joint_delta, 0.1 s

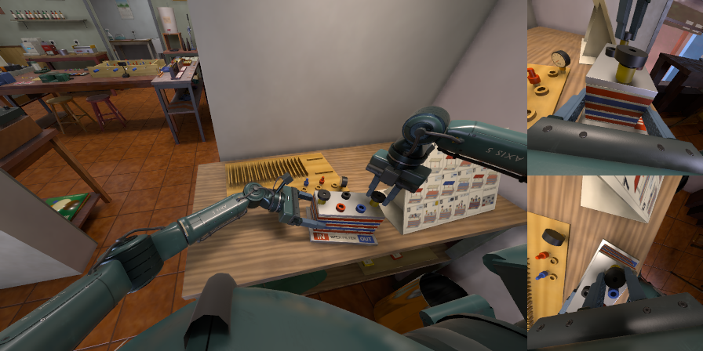R joints 82 86 -81 118 -90 91 94, 357 -394 141, 0 0 -100, -88 -48 0, 33. L joints 52 -3 -76 62 -58 45 -81, 397 -251 60, -26 -92 -29, -96 28 0, 88. Torso joints 421. Base. Camera 111 -18 506, 73 -16 -67, -21 -98 0

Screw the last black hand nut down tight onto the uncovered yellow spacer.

R488500513500500500786490 L500499500499500501499492 B500500500
